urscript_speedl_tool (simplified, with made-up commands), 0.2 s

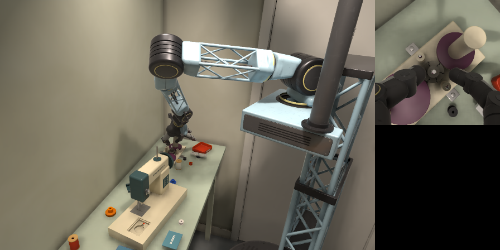R -61 723 1328, -18 87 46, 88 -7 46, 32, tips 0 -29 176, 30 123 159, 0 26 178, -30 124 157. Camera 817, 1 42 91, 100 -3 0

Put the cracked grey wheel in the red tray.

speedl(in_tool([0.012, -0.010, 0.001, -0.01, 0.04, -0.02]), a=5)
rq_move(202)
set_thumb([0.000, 0.000, 0.000])
set_index([0.000, 0.002, -0.005])
set_middle([0.000, 0.000, 0.000])
set_ring([0.000, 0.000, 0.000])
